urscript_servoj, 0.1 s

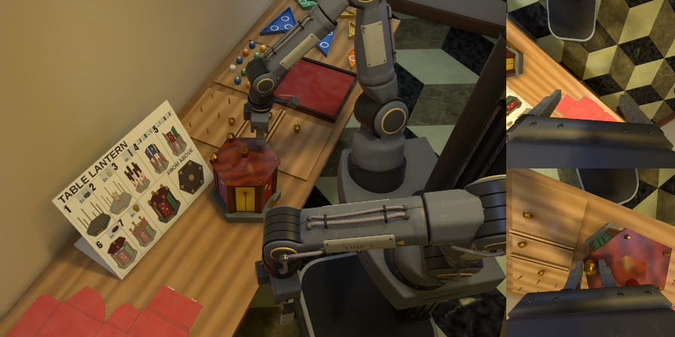R joints -8 13 -19 119 -22 47 19, 363 -288 1004, 0 0 -100, 26 97 0, 30. L joints -10 15 -2 96 -20 73 15, 435 222 1124, 0 0 -100, 0 100 0, 110. Torso joints 575. Base. Camera 556 573 1987, -12 -60 -79, -98 20 0
servoj([-0.1468, 0.2214, -0.3343, 2.0796, -0.3772, 0.8244, 0.3344]) # right
rq_move(186) # right
servoj([-0.1752, 0.2582, -0.0306, 1.6788, -0.3536, 1.2762, 0.2613]) # left
rq_move(0) # left
set_torso([0.575])
set_base([0.000, 0.000, 0.0000])

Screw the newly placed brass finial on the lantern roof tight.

servoj([-0.0788, 0.2159, -0.2562, 2.0793, -0.4004, 0.8323, -0.1582]) # right
set_base([0.000, 0.000, -0.0003])
